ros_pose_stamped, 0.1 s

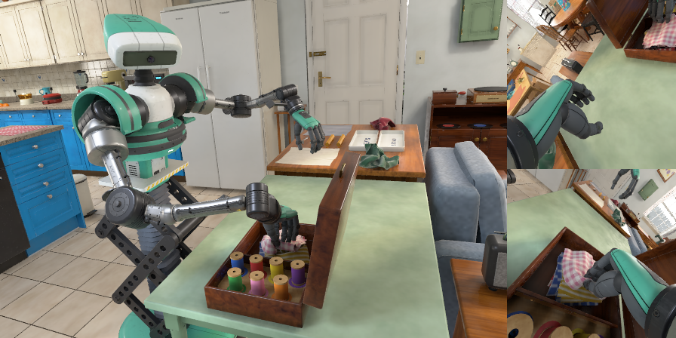R 534 -197 77, 1 16 -99, 7 98 17, 0, tips 15 38 125, 22 51 126, 4 49 125, -13 47 122, -28 49 109. L 518 231 209, 0 0 -100, -87 50 0, 48, tips 15 -16 124, 21 -78 125, 4 -78 125, -13 -79 122, -27 -80 109. Base. Camera 810 -987 564, -37 87 -32, 93 36 -9
right_pose: {position: {x: 0.5339, y: -0.1969, z: 0.0772}, orientation: {x: 0.033, y: 0.996, z: 0.083, w: 0.004}}
right_gripper: {position: 0.0000}
right_thumb: {thumb_x: 0.0151, thumb_y: 0.0378, thumb_z: 0.1246}
right_index: {index_x: 0.0219, index_y: 0.0510, index_z: 0.1257}
right_middle: {middle_x: 0.0040, middle_y: 0.0493, middle_z: 0.1253}
right_ring: {ring_x: -0.0129, ring_y: 0.0470, ring_z: 0.1218}
right_little: {little_x: -0.0280, little_y: 0.0489, little_z: 0.1087}
left_pose: {position: {x: 0.5179, y: 0.2305, z: 0.2092}, orientation: {x: -0.501, y: 0.865, z: 0.001, w: 0.000}}
left_gripper: {position: 0.0477}
left_thumb: {thumb_x: 0.0148, thumb_y: -0.0156, thumb_z: 0.1241}
left_index: {index_x: 0.0210, index_y: -0.0782, index_z: 0.1254}
left_middle: {middle_x: 0.0040, middle_y: -0.0784, middle_z: 0.1254}
left_ring: {ring_x: -0.0128, ring_y: -0.0789, ring_z: 0.1218}
left_little: {little_x: -0.0272, little_y: -0.0804, little_z: 0.1089}
base: {forward: 0.0000, left: 0.0000, turn_left: 0.000}

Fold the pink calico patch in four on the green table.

right_pose: {position: {x: 0.5338, y: -0.1901, z: 0.0898}, orientation: {x: 0.033, y: 0.997, z: 0.073, w: 0.001}}
right_thumb: {thumb_x: 0.0165, thumb_y: 0.0504, thumb_z: 0.1210}
right_index: {index_x: 0.0203, index_y: 0.0430, index_z: 0.1228}
right_middle: {middle_x: 0.0043, middle_y: 0.0471, middle_z: 0.1240}
right_ring: {ring_x: -0.0129, ring_y: 0.0475, ring_z: 0.1218}
right_little: {little_x: -0.0279, little_y: 0.0488, little_z: 0.1087}
left_pose: {position: {x: 0.5180, y: 0.2307, z: 0.2092}, orientation: {x: -0.501, y: 0.865, z: 0.001, w: 0.000}}
left_gripper: {position: 0.0479}
left_thumb: {thumb_x: 0.0149, thumb_y: -0.0154, thumb_z: 0.1241}
left_index: {index_x: 0.0209, index_y: -0.0783, index_z: 0.1254}
left_middle: {middle_x: 0.0041, middle_y: -0.0785, middle_z: 0.1253}
left_ring: {ring_x: -0.0128, ring_y: -0.0790, ring_z: 0.1218}
left_little: {little_x: -0.0272, little_y: -0.0808, little_z: 0.1088}
base: {forward: 0.0000, left: -0.0002, turn_left: 0.000}
